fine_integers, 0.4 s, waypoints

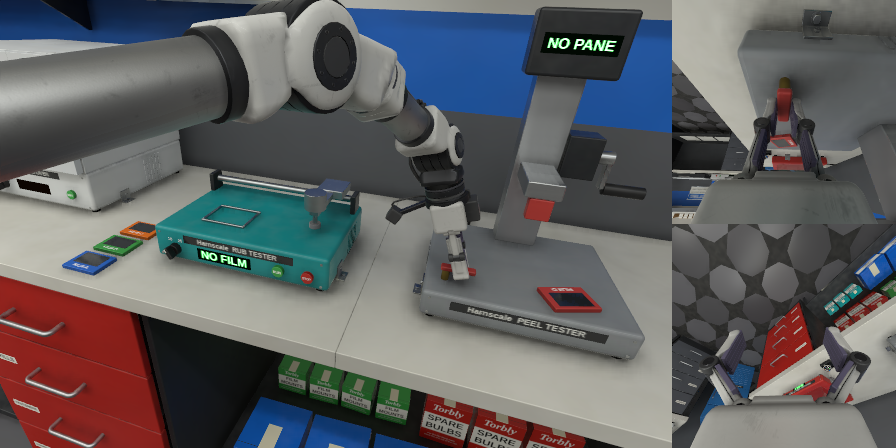R 680 -247 278, 0 0 -100, 0 100 0, 96. L 747 411 90, 24 -24 -94, 71 71 0, 16. Camera 271 15 461, 43 78 -46, 88 -47 4
68007,-24701,27792,0,-31394,28,9600,74655,41082,9006,10755,26016,-1892,1574

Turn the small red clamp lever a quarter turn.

67985,-24698,27809,1,-31407,15,9600,75023,41552,8964,6936,27152,-1209,0
